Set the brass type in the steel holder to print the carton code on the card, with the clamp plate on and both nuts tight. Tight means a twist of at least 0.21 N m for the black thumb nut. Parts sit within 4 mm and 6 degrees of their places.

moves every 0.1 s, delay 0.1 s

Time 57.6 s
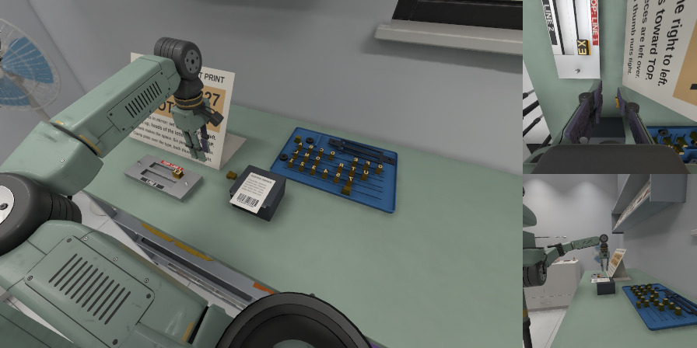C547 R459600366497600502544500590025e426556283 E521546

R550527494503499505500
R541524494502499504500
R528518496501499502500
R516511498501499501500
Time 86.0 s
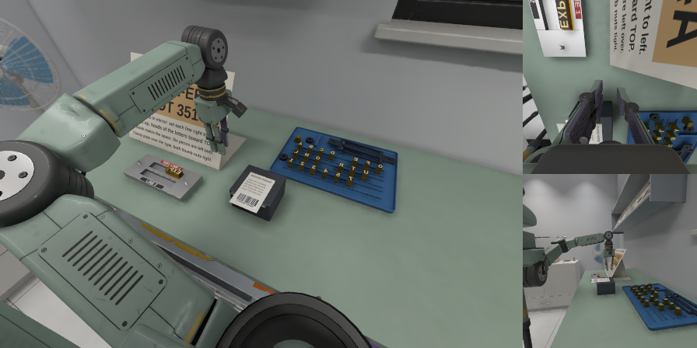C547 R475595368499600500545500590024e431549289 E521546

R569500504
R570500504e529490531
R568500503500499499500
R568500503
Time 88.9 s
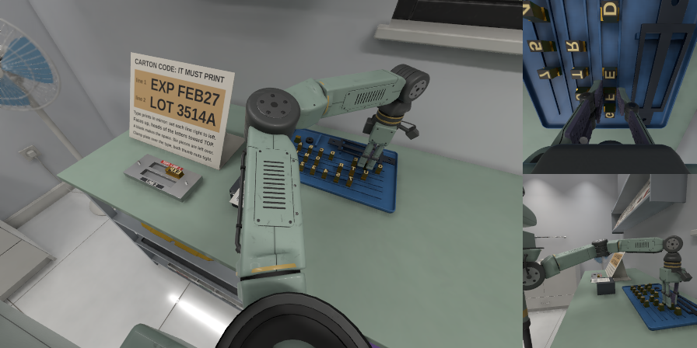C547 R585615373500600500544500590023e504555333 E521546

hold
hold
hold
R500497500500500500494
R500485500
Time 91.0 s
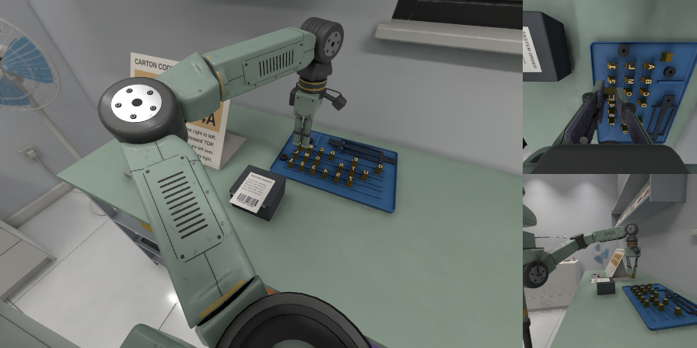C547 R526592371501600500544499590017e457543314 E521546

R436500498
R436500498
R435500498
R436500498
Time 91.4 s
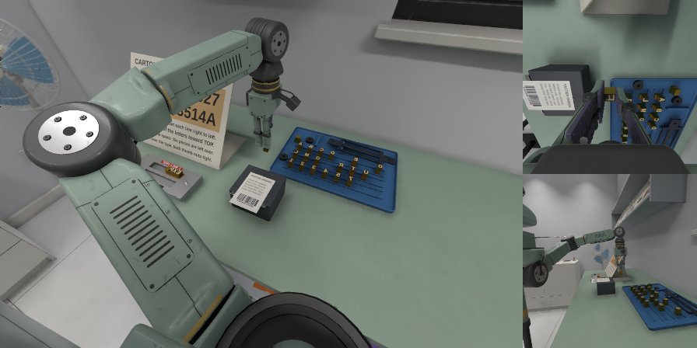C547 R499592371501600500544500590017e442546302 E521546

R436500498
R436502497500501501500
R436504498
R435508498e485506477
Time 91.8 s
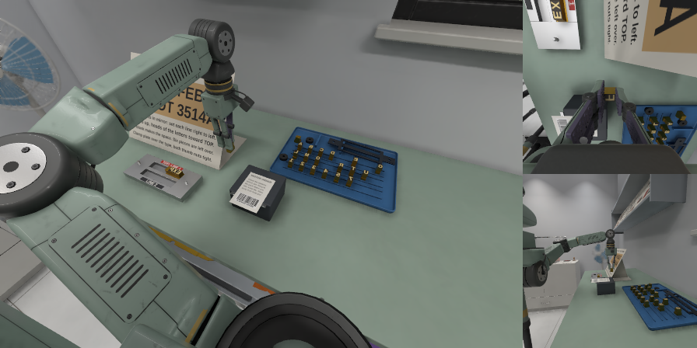C547 R473592370501600500544500590017e433549290 E521546

R436512498
R435516498
R438517498
R443518498
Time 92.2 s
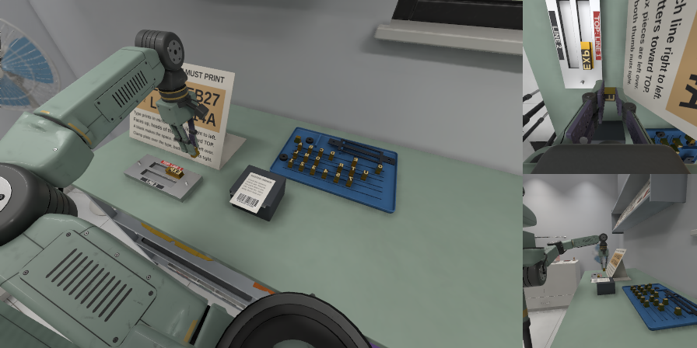C547 R446597369500600500545500589017e427553282 E521546

R453516498
R467514499
R478510500
R488506500
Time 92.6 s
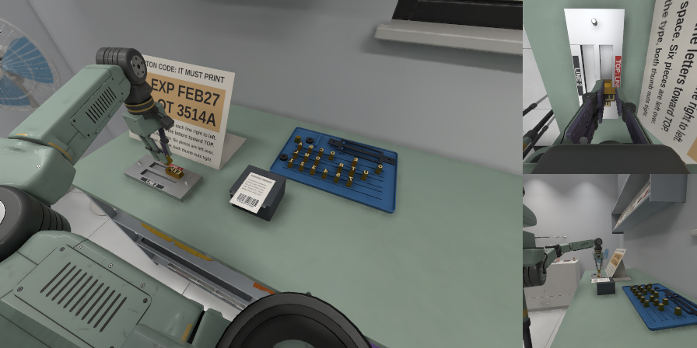C547 R425604368500600500545500589017e424558279 E521546

hold
hold
hold
hold
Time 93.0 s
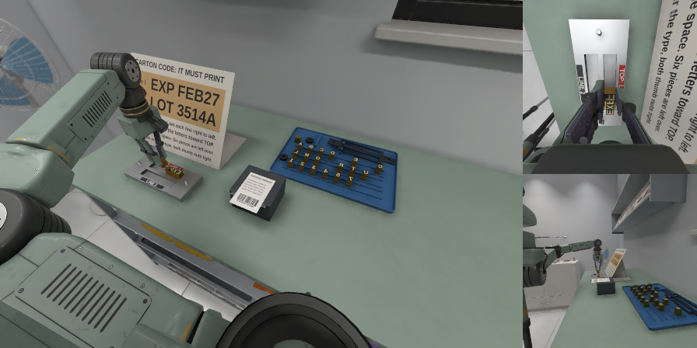C547 R422605368500600500545500589017e424559279 E521546

R500504501
R500509501
R500512500
R500510500
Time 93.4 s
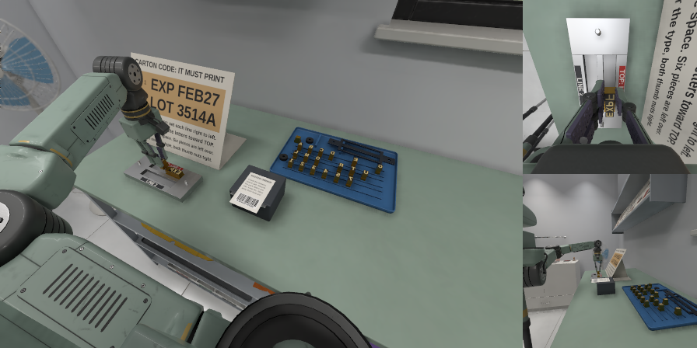C547 R422608368500600500545500589017e424560279 E521546

R500508500
R500506499
R500504499
R500503499
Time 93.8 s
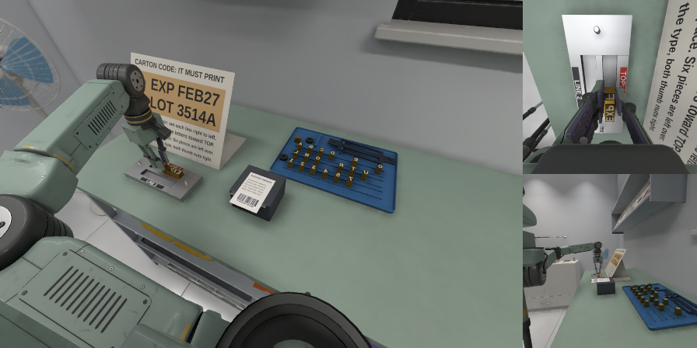C547 R422611368500600500545500589017e423561278 E521546

R499503499
R499504500
R500505500
R501505500
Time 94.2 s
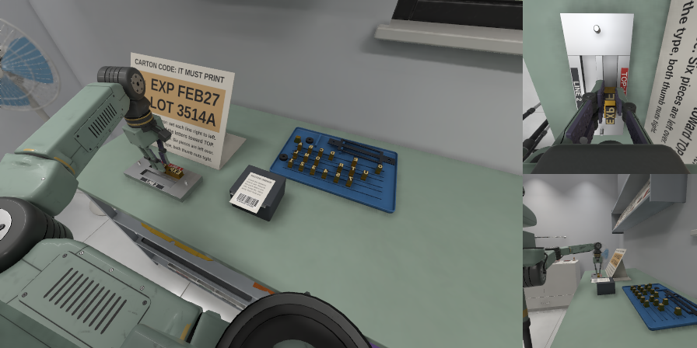C547 R422613368500600500545500589017e423562278 E521546

R502503500
R503502501
hold
hold
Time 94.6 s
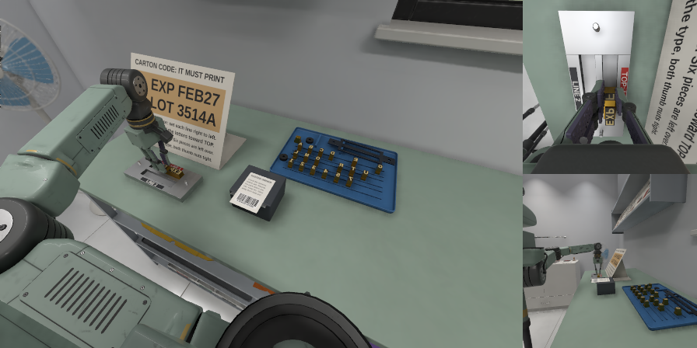C547 R423613368499600500544500590017e423563278 E521546

R501501501
R500500500
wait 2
R500500501500500500510
R500500501500500500506
hold
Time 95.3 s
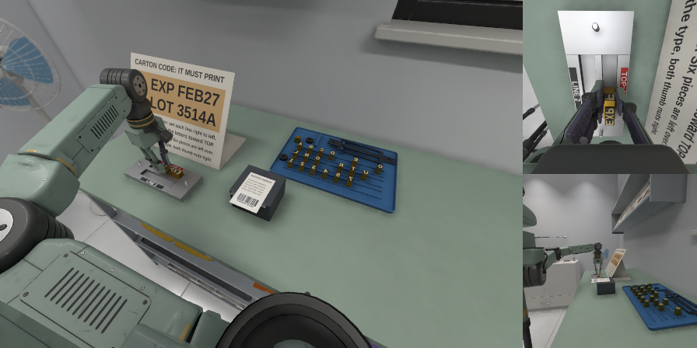C547 R423613368500600500545500589021e423563278 E521546

hold
R500498500
R500496500
R500488500
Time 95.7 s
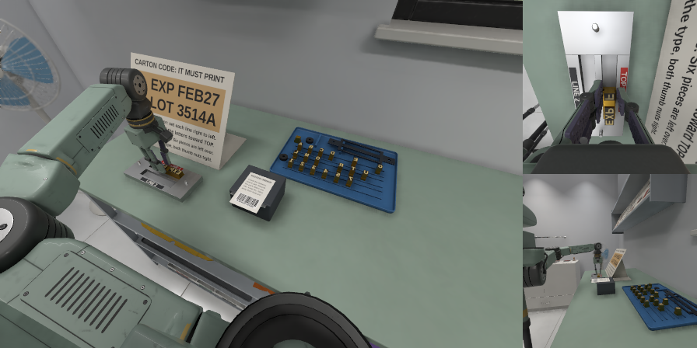C547 R423613368500600500545500590024e423563278 E521546

R500478500
R504471500
R512470500
R526474501
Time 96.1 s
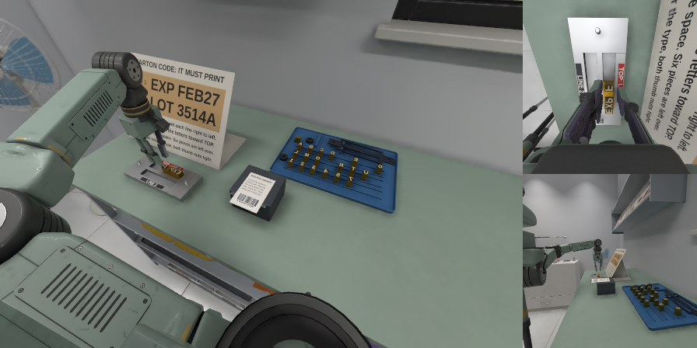C547 R424604368500600500545500590024e424559279 E521546

R541479503
R552485504
R561491504
R566495504
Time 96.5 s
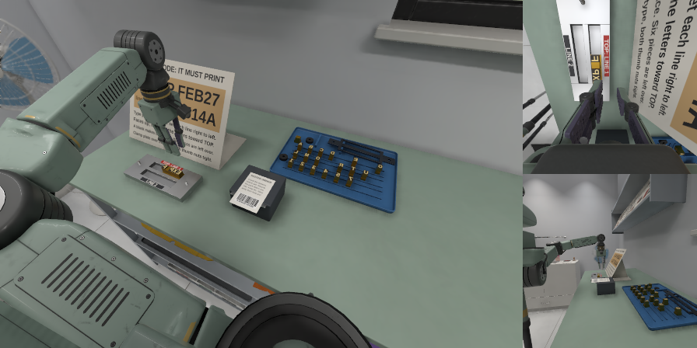C547 R442596369499600500545500590024e426553281 E521546

R566498504
R567500505
R568500505
R566500504
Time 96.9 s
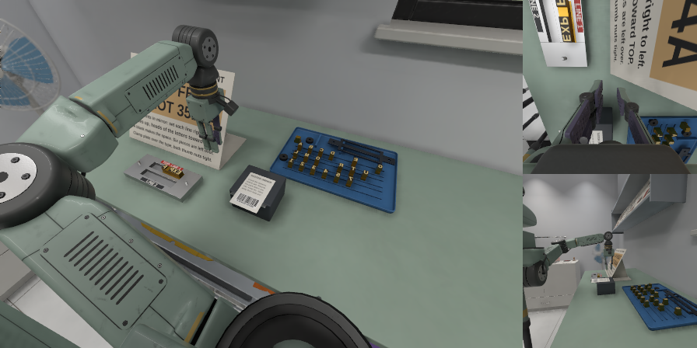C547 R469595371499600500545500590024e431550289 E521546

R566500504
R566501504
R566500504
R567500504
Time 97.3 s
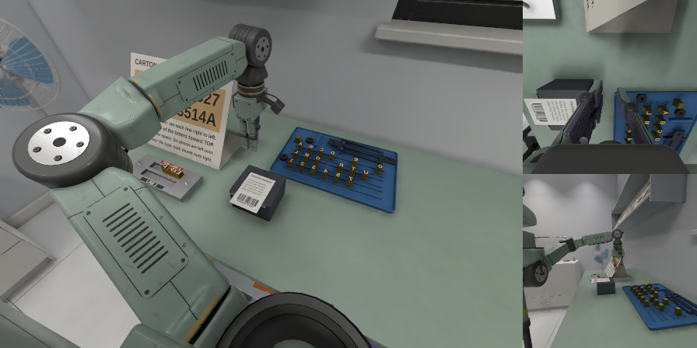C547 R497595373499600500544500590024e440548301 E521546

R566500504500499499500
R567501505
R566503505
R567507504e544497527
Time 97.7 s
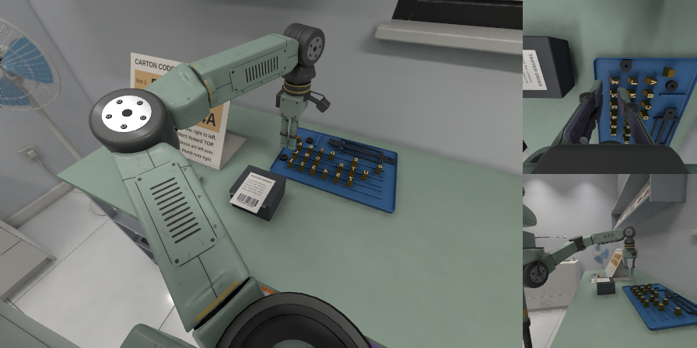C547 R525595374500600500544501590024e455546314 E521546

R566512504
R566517504
R566521505
R563522505
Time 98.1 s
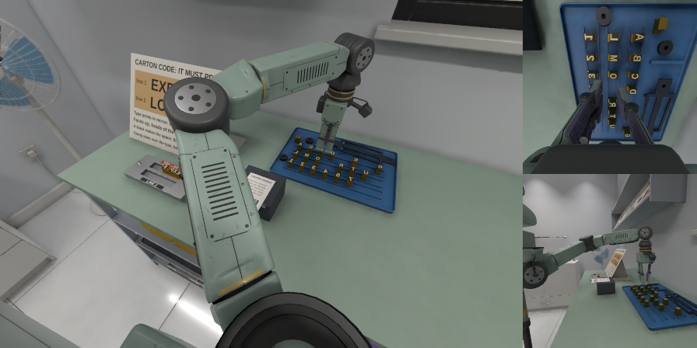C547 R552601376499600499544501590024e475547325 E521546

R555521504
R541518503
R530515502
R516510502
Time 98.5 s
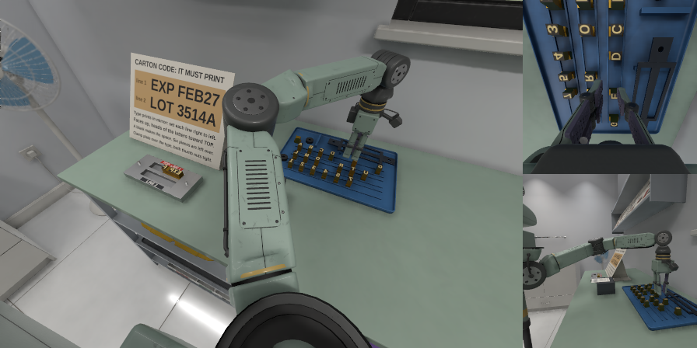C547 R574609377499600499544501590024e494552332 E521546

R507505501
hold
hold
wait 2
R500505500
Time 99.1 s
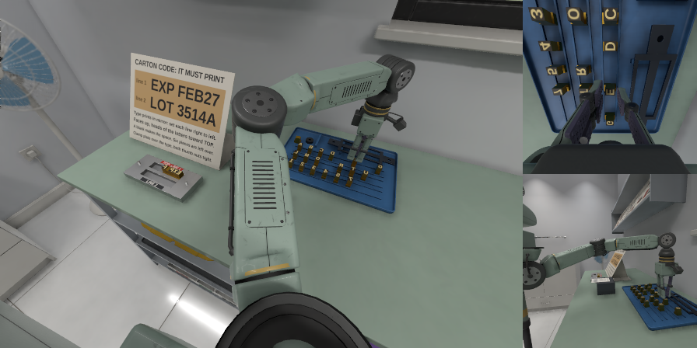C547 R577611377500600500544500590024e498554333 E521546

R500510500
R500512501
R500509501
R500505500
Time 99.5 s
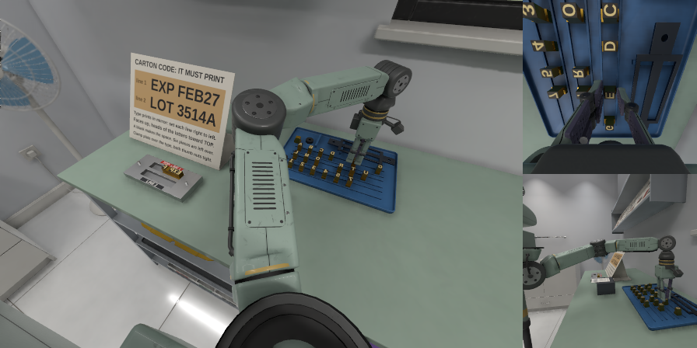C547 R577614378500600500544500590024e498555333 E521546

R500503500500500500490
R500501500
hold
hold
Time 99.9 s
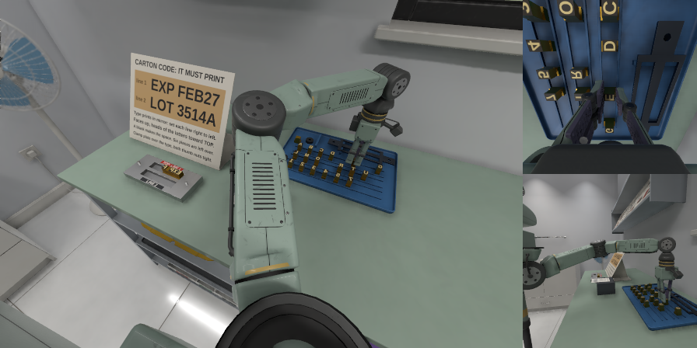C547 R577616378500600500544500590018e498556333 E521546

hold
hold
R500497500500500500494
R500485500
R500472500
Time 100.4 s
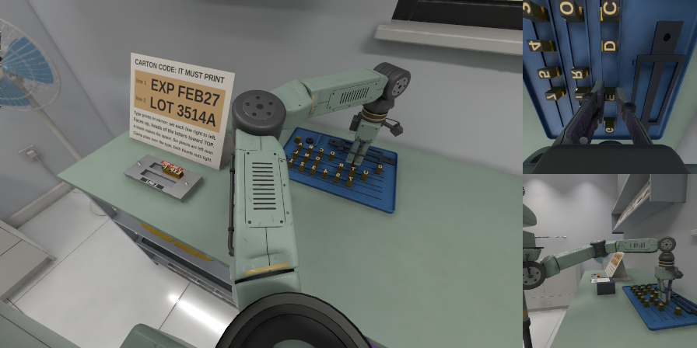C547 R577615378500600500544500590017e498556333 E521546

R500466500
R498468499
R492472499
R482474499
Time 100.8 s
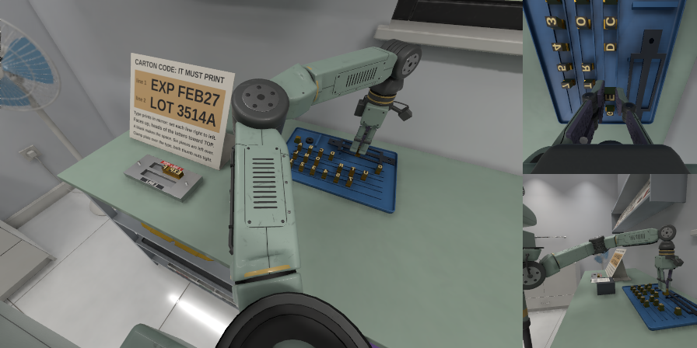C547 R576602377500600500544500590017e498550332 E521546

R466479499
R451483498
R441490497
R434494496
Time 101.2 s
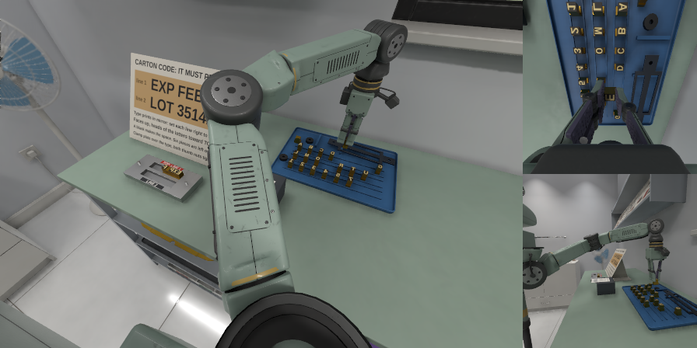C547 R561593377500600501544499590017e488545328 E521546

R431498496
R432499497
R431500497
R432500497
